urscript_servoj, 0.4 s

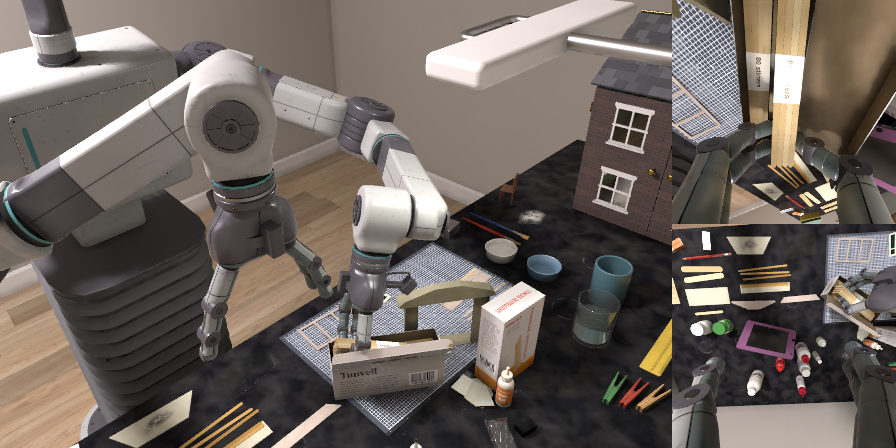R joints 97 4 -61 67 75 -116 -31, 667 -15 349, 0 0 -100, 0 100 0, 126, tips 0 -75 146, 12 74 147, -12 74 147. L joints 69 44 -63 84 -97 83 3, 590 166 107, 0 -30 -95, 85 -50 16, 18, tips 0 17 144, 12 -19 146, -12 -19 146. Torso joints 220. Camera 1075 -227 752, -66 52 -55, 65 76 -7
servoj([1.6888, 0.0722, -1.0566, 1.1648, 1.3105, -2.0195, -0.5484]) # right
rq_move(0) # right
set_thumb([0.000, -0.075, 0.146]) # right
set_index([0.012, 0.074, 0.147]) # right
set_middle([-0.012, 0.074, 0.147]) # right
servoj([1.2120, 0.7692, -1.1055, 1.4700, -1.6949, 1.4436, 0.0440]) # left
rq_move(218) # left
set_thumb([0.000, 0.017, 0.144]) # left
set_index([0.012, -0.019, 0.146]) # left
set_middle([-0.012, -0.019, 0.146]) # left
set_torso([0.220])

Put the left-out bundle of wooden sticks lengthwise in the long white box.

servoj([1.1907, 0.7727, -1.1025, 1.4555, -1.6875, 1.4192, 0.0243]) # left
rq_move(248) # left
set_thumb([0.000, -0.003, 0.136]) # left
set_index([0.012, -0.001, 0.138]) # left
set_middle([-0.012, -0.001, 0.139]) # left
